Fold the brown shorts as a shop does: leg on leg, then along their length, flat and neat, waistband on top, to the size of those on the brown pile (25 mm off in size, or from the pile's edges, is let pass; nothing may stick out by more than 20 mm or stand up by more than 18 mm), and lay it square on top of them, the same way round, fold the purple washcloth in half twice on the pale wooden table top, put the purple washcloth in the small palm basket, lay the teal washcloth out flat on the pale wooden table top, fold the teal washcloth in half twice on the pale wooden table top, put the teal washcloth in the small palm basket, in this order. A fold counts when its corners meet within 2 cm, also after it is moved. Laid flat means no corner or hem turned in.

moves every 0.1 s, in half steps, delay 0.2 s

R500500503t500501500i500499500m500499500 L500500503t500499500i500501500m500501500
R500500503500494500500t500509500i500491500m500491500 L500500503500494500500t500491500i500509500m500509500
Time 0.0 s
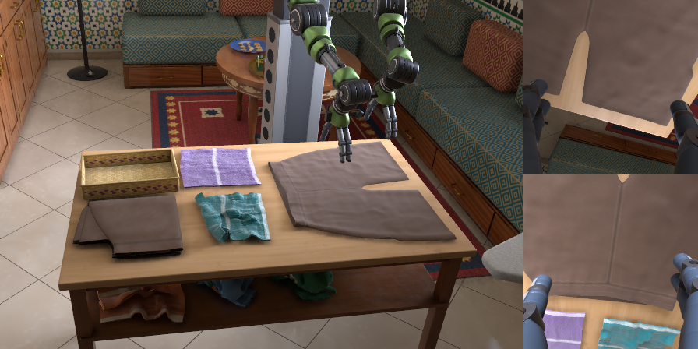C531 R567719655500600500540500409126t500425646i512574647m488574647e541632713 L607710682500600500459500591126t500575645i512426647m488426647e615629749

R500500503500484500500t500512500i500488500m500488500 L500500503500484500500t500488500i500512500m500512500
R500500503500476500500t500511500i500489500m500489500 L500502503500476500500t500489500i500511500m500511500
R500500503500470500500t500510499i500490499m500490499 L502502504500470500500t500489500i500511500m500511500
R500498503500468500500t500511500i500489500m500489500 L505500503500468500500t500489500i500511500m500511500
R503498502500466500500t500511500i500489500m500489500 L506498502500468500500t500489500i500511500m500511500
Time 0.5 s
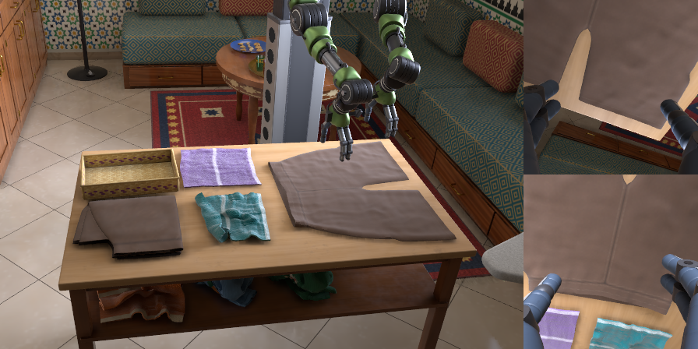C531 R567719655500600500550500413107t500437646i512561647m488561647e542632714 L607710682500600500450500587108t500563646i512438647m488438647e615630750

R503496502499466502500t500512500i500488500m500488500 L506496502498466499500t500489500i500511500m500511500
R503496502499466502500t500511500i500489500m500489500 L509496501500466500500t500489500i500511500m500511500
R505494503500464500500t500511500i500489500m500489500 L512496501499464502500t500489500i500511500m500511500
R505492503500464500500t500511500i500488500m500488500 L516494501499462502500t500489500i500511500m500511500
R508490503500462500500t500512500i500488500m500488500 L520494502500462500500t500489500i500512500m500512500
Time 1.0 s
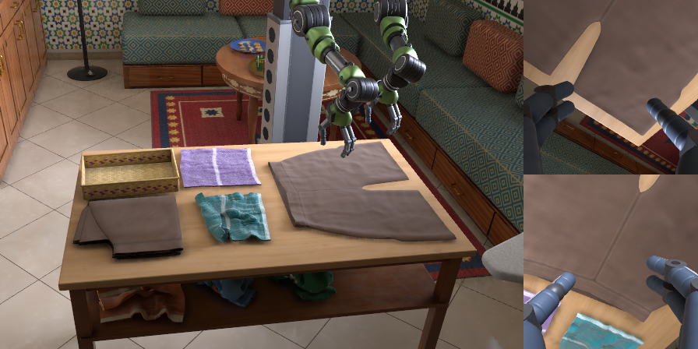C531 R567718655500600500571500429074t500454646i512545647m488545647e543634716 L608709682500600500429500571075t500547646i512454647m488454647e617634754

R509488501499462502500t500512500i500488500m500488500 L523490502500462500500t500488500i500512500m500512500
R509486501500460500500t500505499i500497499m500497499 L527488500500460500500t500496499i500503499m500503499
R510484502500460500500t500515496i500488497m500488497 L530486499500460500500t500485496i500512497m500512497
R513482502498458499500t500504499i500497499m500497499 L534484500498458499500t500496499i500503499m500503499
R516478501498458499500t500513497i500489498m500489498 L540482499498458499500t500486497i500511498m500511498
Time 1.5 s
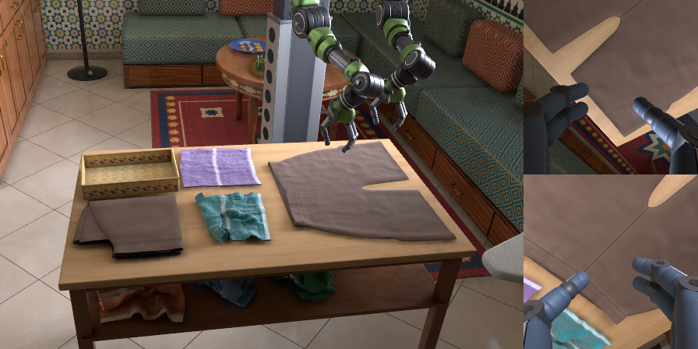C531 R569715655500600500587500451046t500468646i512531647m488531647e544636720 L613707682500600500413500549047t500533646i512468647m488468647e620638758

R516476501500456500500t500498501i500502501m500502501 L544480499500456500500t500502501i500498501m500498501
R518474503500456500500t500496502 L550478498500456500500t500503501i500499501m500499501
R520472502499456502500 L553476498500456500500
R520470502499456502500i500502501m500502501 L558476497500456500500t500504501
R522466501500454500500 L561472496498456499500
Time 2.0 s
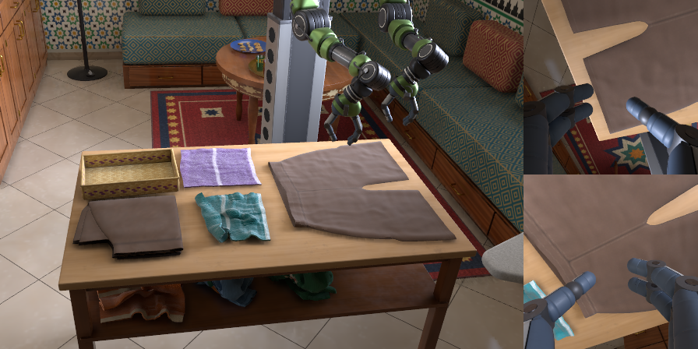C531 R573710655500600501599500486036t500474645i512527646m488527646e545640725 L623702681500600500401500514037t500527644i512473646m488473646e625641763

R523464502500454500500 L564470496498454499500
R523464502500454500500 L568468497498454499500
R526462501498454499500 L571466496500454500500
R527458500498454499500 L577466495500454500500
R527456500500454500500 L579464495500454500500
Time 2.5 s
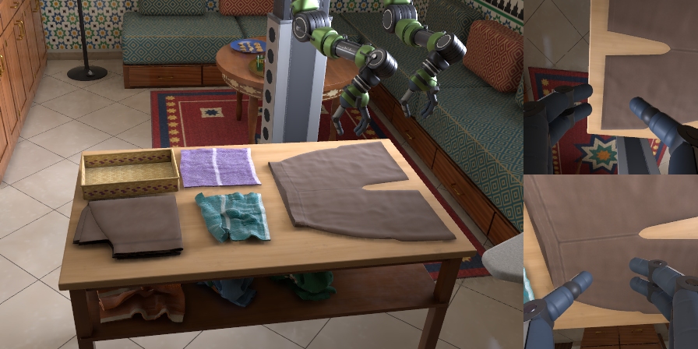C531 R577703655500600500598500518040t500471646i512528647m488528647e545643729 L636696680500600500402500482039t500529645i512473646m488473646e630643767

R529456501500454500500 L579462495500454500500
R529456501500454500500 L581460493498454499500
R529454501500456500500 L582460494498454499500
R529454501500456500500 L584460495498454499500
R530452502498456499500 L584460495500456500500
